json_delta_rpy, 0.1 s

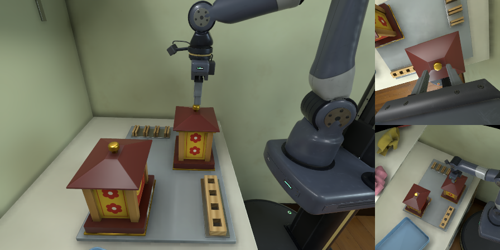R 438 -109 249, 0 -2 -100, -16 -99 2, 46. Base. Camera 563 449 477, -15 -85 -50, -99 15 4

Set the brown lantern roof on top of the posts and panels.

{"arm": {"position": {"x": -7.8, "y": 2.3, "z": 12.9}}}
